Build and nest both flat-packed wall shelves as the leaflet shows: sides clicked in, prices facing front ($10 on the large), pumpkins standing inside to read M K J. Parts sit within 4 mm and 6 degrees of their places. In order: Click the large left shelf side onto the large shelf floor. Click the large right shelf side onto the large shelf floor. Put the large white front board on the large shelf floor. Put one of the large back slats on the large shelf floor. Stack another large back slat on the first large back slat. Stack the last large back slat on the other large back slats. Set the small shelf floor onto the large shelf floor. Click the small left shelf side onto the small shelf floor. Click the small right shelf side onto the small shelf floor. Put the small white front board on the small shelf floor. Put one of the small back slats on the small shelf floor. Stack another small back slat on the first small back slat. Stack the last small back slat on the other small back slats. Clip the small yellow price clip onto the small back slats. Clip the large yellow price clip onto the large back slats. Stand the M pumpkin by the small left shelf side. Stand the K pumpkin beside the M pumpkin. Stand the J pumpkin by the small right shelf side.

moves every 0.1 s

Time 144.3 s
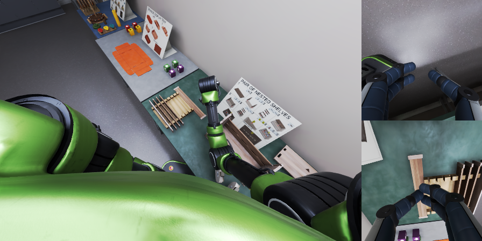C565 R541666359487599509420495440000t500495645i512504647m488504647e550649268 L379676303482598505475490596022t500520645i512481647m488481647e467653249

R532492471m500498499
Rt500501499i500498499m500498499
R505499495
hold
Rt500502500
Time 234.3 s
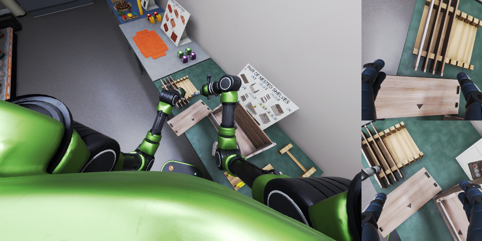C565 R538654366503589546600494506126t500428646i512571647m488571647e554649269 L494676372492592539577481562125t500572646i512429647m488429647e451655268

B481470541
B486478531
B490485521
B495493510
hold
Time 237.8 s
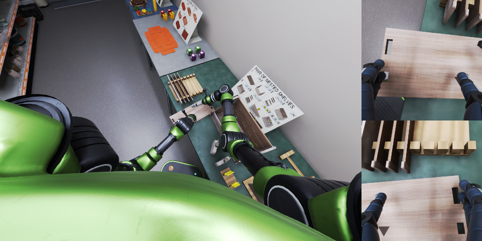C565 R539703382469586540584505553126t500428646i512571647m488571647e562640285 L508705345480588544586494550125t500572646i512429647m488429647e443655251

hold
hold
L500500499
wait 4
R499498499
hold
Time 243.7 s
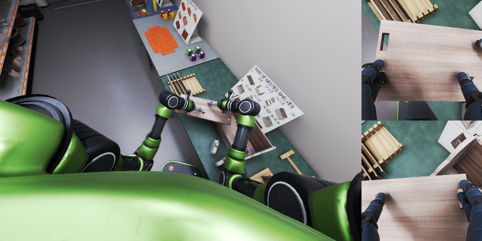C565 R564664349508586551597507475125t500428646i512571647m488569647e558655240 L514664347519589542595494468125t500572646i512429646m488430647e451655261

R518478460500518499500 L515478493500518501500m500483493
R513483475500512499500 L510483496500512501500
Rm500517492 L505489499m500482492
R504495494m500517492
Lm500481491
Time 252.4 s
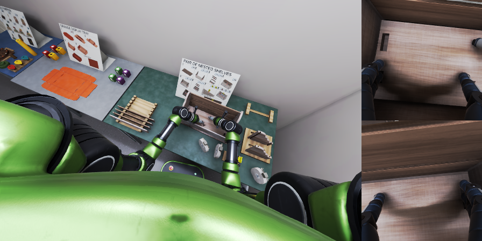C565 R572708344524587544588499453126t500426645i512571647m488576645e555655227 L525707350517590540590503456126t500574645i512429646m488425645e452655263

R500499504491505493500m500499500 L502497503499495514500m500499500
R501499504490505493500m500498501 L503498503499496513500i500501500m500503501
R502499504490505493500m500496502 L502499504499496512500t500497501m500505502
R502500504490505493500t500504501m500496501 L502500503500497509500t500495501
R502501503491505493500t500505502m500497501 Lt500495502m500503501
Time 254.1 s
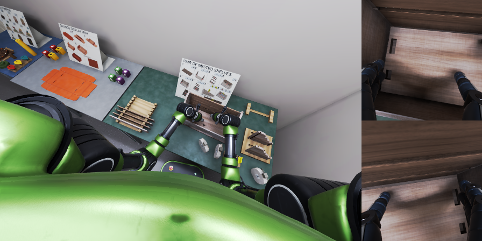C565 R572703345533588533585487449120t500434648i512571647m488571647e556655232 L526702350506591540591511459122t500568647i512430646m488429647e455655265

hold
hold
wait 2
R499500499
hold
R499500500 L499500500
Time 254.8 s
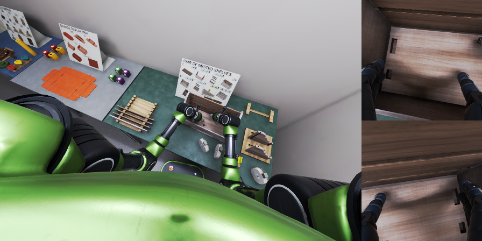C565 R572703345533588533585487448126t500428645i512571647m488571647e556655232 L526702350506591540591512459126t500572646i512430646m488429647e455655265

hold
L500500500
hold
hold
R500488499 L499487499
R500475499t500504500i500496500m500496500 L499473499
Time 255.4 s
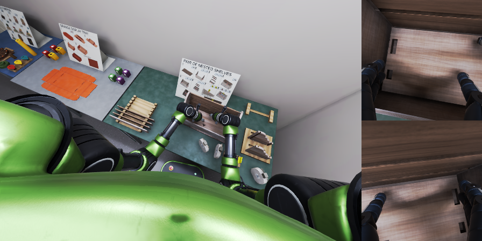C565 R572701345533588533585487449126t500428645i512571647m488571647e556656232 L526700350506591540591512459126t500572646i512430646m488429647e455655265

R500458499t500512500i500488500m500488500 L499455499
R501446499t500512500i500488500m500488500 L498443499
R501437498t500511500i500489500m500489500 L491435498500498500500
R501433498t500511500i500489500m500489500 L481436498500495500500
R501432498t500512500i500489500m500488500 L463448496501490501500
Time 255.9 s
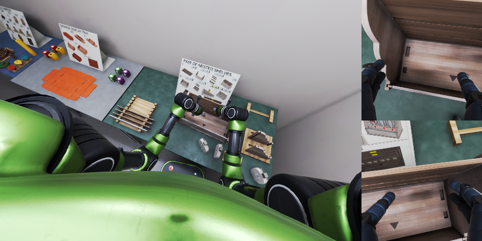C565 R572679345533588534585488449090t500446646i512553647m488553647e557655235 L522678350506591541592511462126t500572646i512430646m488429647e456655267

R501433499t500511500i500489500m500489500 L447464494502486501500
R501440498t500511500i500489500m500488500 L435481493502483501500
R500450498t500512500i500489500m500488500 L430492493502481501500
R500468498t500512500i500488500m500488500 L428499493502480501500
R500483499t500512500i500488500m500488500 L427502493503480501500
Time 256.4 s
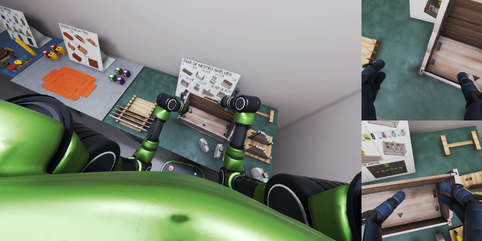C565 R573658345533588533585488449055t500464646i512536647m488535647e558655245 L496671347495590543598512485126t500572646i512430646m488429647e449655257

Rt500512500i500488500m500488500 L427504492503480501500
Rt500512500i500488500m500488500 L427504492503480502500
Rt500503499i500497499m500498499 L427504492503479502500
Rt500511497i500491498m500491498 L427504493503479502500
Rt500502500i500497500m500498500 L427504494503480501500
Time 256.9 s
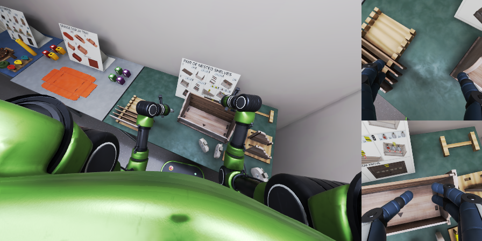C565 R573657345533588533585487448027t500479644i512523646m488522646e559655247 L466673345482589543598513514126t500572646i512430646m488429647e446654241

Rt500510497i500492498m500492498 L427504494503480501500
Rt500499501i500499501m500499501 L427504494503480502500
Rt500505499i500496499m500496499 L427505493503480502500
Rt500512496i500490497m500490497 L426505493503479502500
Rt500497502i500500501m500501501 L426505493503479502500
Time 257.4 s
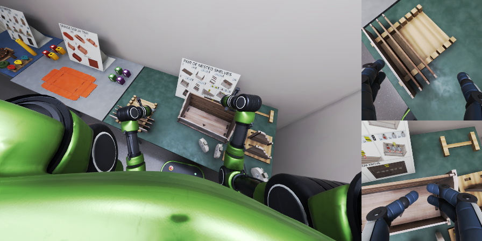C565 R573658345533588533585487448009t500488642i512515644m488514644e559655247 L437675343470587539591513540126t500572646i512430646m488429647e452653234

Rt500493503 L426504493503479502500
Rt500491503 L426504494503480502500
L426504494503480502500
L426504494503480501500
Ri500501500 L426504494502480501500
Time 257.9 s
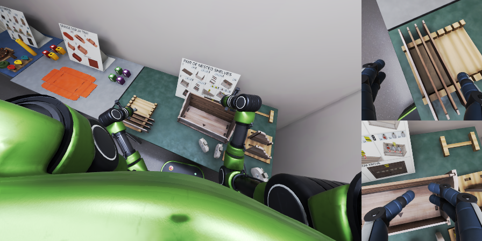C565 R573658345533588533585487448024t500479646i512519647m488520647e559655247 L407676340459585533576512564126t500572646i512430646m488429647e459653239

L428504494502480501500
L436504495502482502500
L447503495502485502500
L465501497
hold
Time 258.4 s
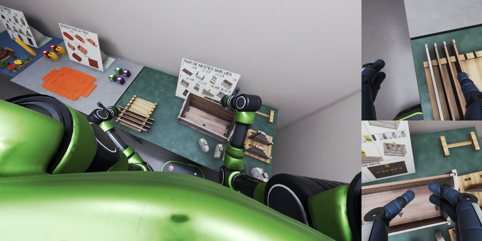C565 R573658345533588533585487448024t500479646i512520647m488520647e559655247 L385678338452584526561511579126t500572646i512430646m488429647e456655248

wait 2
L500500499
hold
L500500499
L500499499
R500496499e500497501 L500496499e499497501
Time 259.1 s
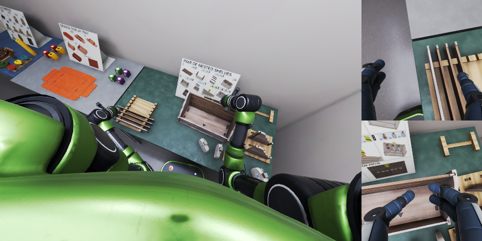C565 R573658345533588533585487448024t500479646i512520647m488520647e559655247 L384678338451584525560511579126t500572646i512430646m488429647e456655249

R500490499e500491501 L500490499e499491501
R500483499e500483501 L500482499e500483500
R500475499e500477501 L500475499e499477501
R500469499e501473504 L500468499e498474502
R500467499e501472504 L500467499e498473502
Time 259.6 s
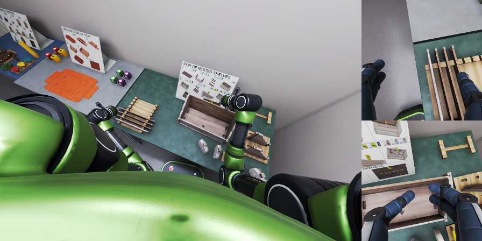C565 R573656345533588533585487449024t500479646i512520647m488520647e559656247 L384676338451584525560511579126t500572646i512430646m488429647e456656249

R500468499e500472503 L500468499e499473501
R500471499e500472502 L500471499e499472501
R501472498e500472501 L500471499e500472500
R501472498e500472501 L500471499e500472500
R501473498e500472500 L500473499e500472500
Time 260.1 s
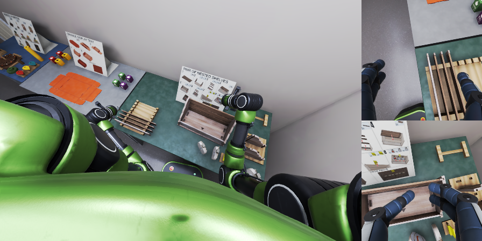C565 R573656345533588533585487448024t500479646i512520647m488520647e559655248 L384676338451584525560511579126t500572646i512430646m488429647e455656250

R500473499e500472500 L500473499e500472500
R500472499e500472501 L501472499e500472500
R500472499e500472501 L501472499e500472500
R500472499e500472501 L501472499e500472500
R500472499e500472500 L500472499e500472500
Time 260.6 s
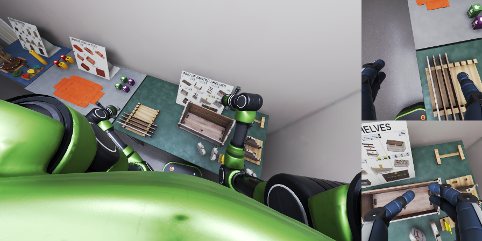C565 R573656345533588533585487448024t500479646i512520647m488520647e559655248 L384676338451584525560511579126t500572646i512430646m488429647e455656249

R500472499e500472500 L500472499e500472500
R500474498e500472499 L500474499e500472500
R500479498e499474496 L500479499e501473499
Re500482497 L500487498e501481499
hold
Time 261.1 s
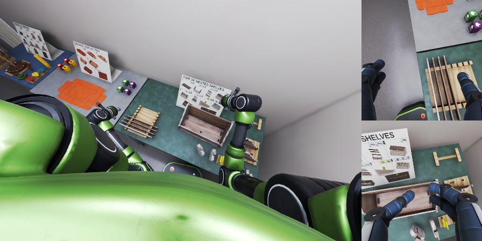C565 R573658345533588533585487448024t500479646i512520647m488520647e559655247 L384678338451584525560511579126t500572646i512430646m488429647e456655249

hold
hold
hold
R500498499 B503503502
B510509506
B520516511
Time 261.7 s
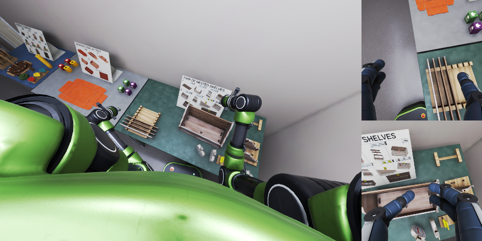C565 R572657345533588533585488448024t500479646i512520647m488520647e558655248 L384677339451583526560511579126t500572646i512430646m488429647e455655251

B529523516
B537530521
L497503506 B543536524
B547539527
B549541529
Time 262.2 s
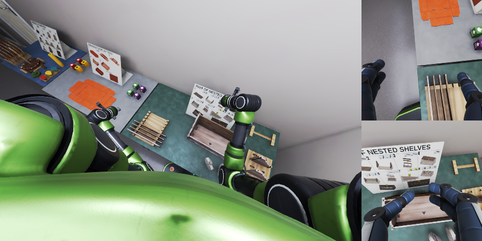C565 R572658345533588533585487449024t500479646i512520647m488520647e558655246 L384678338451584525560511579126t500572646i512430646m488429647e455655249

B550542529
B550542528
B547540527
B542536525
B537531521
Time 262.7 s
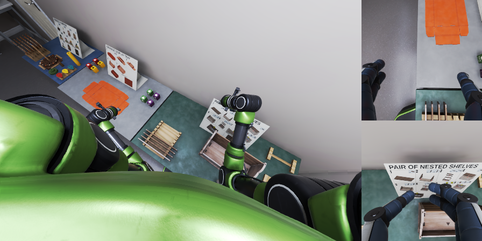C565 R573658344533588533585487448024t500479646i512520647m488520647e559654245 L384678338452584525560511579126t500572646i512430646m488429647e456655248

B530524517
B521517512
B512510507
hold
hold
